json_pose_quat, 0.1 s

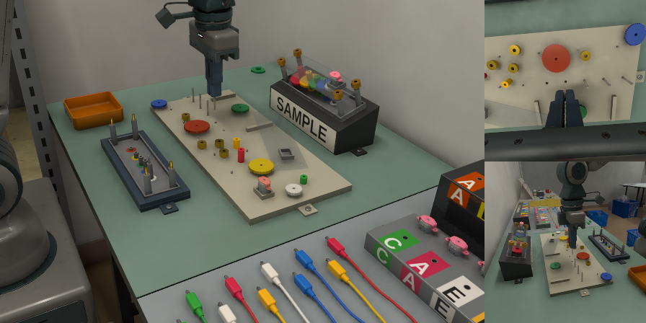R 481 78 904, 0 0 -100, -1 100 0, 2. Camera 112 -695 1275, 41 74 -53, 88 -48 1
{"arm": {"position": [0.481, 0.078, 0.904], "rotation": [0.001, -0.004, 1.000, 0.000], "gripper": 0.002}}

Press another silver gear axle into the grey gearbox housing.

{"arm": {"position": [0.454, 0.062, 0.933], "rotation": [0.000, -0.003, 1.000, 0.000], "gripper": 0.000}}
